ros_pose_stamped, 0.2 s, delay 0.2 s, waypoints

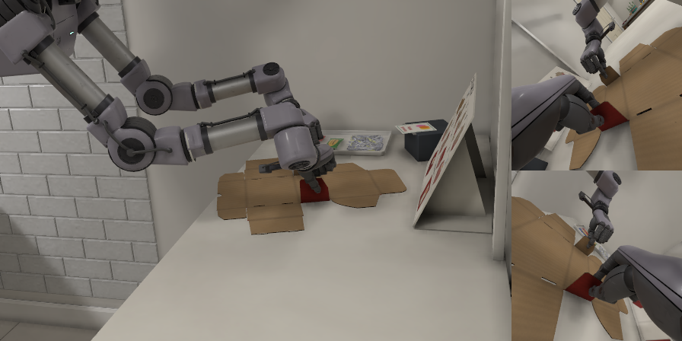R 611 -90 43, 25 32 -91, 21 90 37, 0, tips 14 40 125, 21 52 126, 5 44 68, -11 40 60, -27 38 55. L 611 87 44, 25 -32 -91, -21 90 -38, 0, tips 14 -41 124, 21 -53 125, 5 -44 67, -11 -40 59, -27 -38 55. Base. Camera 455 -1482 588, 1 94 -34, 100 -4 -8
right_pose: {position: {x: 0.6112, y: -0.0897, z: 0.0428}, orientation: {x: 0.128, y: 0.970, z: 0.178, w: 0.106}}
right_gripper: {position: 0.0000}
right_thumb: {thumb_x: 0.0145, thumb_y: 0.0395, thumb_z: 0.1248}
right_index: {index_x: 0.0208, index_y: 0.0517, index_z: 0.1257}
right_middle: {middle_x: 0.0050, middle_y: 0.0437, middle_z: 0.0679}
right_ring: {ring_x: -0.0114, ring_y: 0.0401, ring_z: 0.0602}
right_little: {little_x: -0.0271, little_y: 0.0376, little_z: 0.0551}
left_pose: {position: {x: 0.6111, y: 0.0875, z: 0.0438}, orientation: {x: -0.128, y: 0.970, z: -0.180, w: 0.107}}
left_gripper: {position: 0.0000}
left_thumb: {thumb_x: 0.0141, thumb_y: -0.0411, thumb_z: 0.1238}
left_index: {index_x: 0.0209, index_y: -0.0528, index_z: 0.1252}
left_middle: {middle_x: 0.0050, middle_y: -0.0436, middle_z: 0.0671}
left_ring: {ring_x: -0.0114, ring_y: -0.0400, ring_z: 0.0595}
left_little: {little_x: -0.0272, little_y: -0.0378, little_z: 0.0547}
base: {forward: 0.0000, left: 0.0000, turn_left: 0.000}

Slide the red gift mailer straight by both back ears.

right_pose: {position: {x: 0.6111, y: -0.0888, z: 0.0429}, orientation: {x: 0.126, y: 0.968, z: 0.185, w: 0.110}}
right_thumb: {thumb_x: 0.0158, thumb_y: 0.0491, thumb_z: 0.1219}
right_index: {index_x: 0.0199, index_y: 0.0453, index_z: 0.1234}
right_middle: {middle_x: 0.0050, middle_y: 0.0437, middle_z: 0.0649}
right_ring: {ring_x: -0.0114, ring_y: 0.0401, ring_z: 0.0586}
right_little: {little_x: -0.0271, little_y: 0.0386, little_z: 0.0531}
left_pose: {position: {x: 0.6114, y: 0.0875, z: 0.0439}, orientation: {x: -0.127, y: 0.968, z: -0.188, w: 0.107}}
left_thumb: {thumb_x: 0.0162, thumb_y: -0.0480, thumb_z: 0.1215}
left_index: {index_x: 0.0200, index_y: -0.0465, index_z: 0.1226}
left_middle: {middle_x: 0.0050, middle_y: -0.0447, middle_z: 0.0644}
left_ring: {ring_x: -0.0114, ring_y: -0.0400, ring_z: 0.0589}
left_little: {little_x: -0.0272, little_y: -0.0388, little_z: 0.0531}
base: {forward: 0.0007, left: 0.0440, turn_left: -0.108}
